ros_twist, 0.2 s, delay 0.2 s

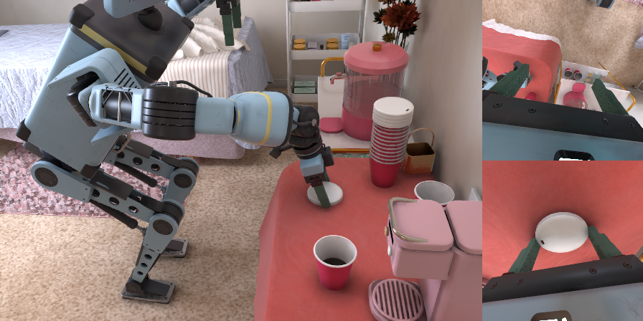R 649 -271 17, 31 0 -95, -1 100 0, 84. L 424 -85 353, 0 0 -100, 0 100 0, 110. Camera 617 -1104 709, -16 80 -58, 99 14 -8

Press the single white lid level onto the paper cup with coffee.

right_twist: {linear: {x: 0.002, y: -0.026, z: 0.171}, angular: {x: 0.00, y: 0.00, z: 0.00}}
right_gripper: {position: 0.075}
left_twist: {linear: {x: 0.000, y: 0.000, z: 0.000}, angular: {x: 0.00, y: 0.00, z: 0.00}}
left_gripper: {position: 0.110}
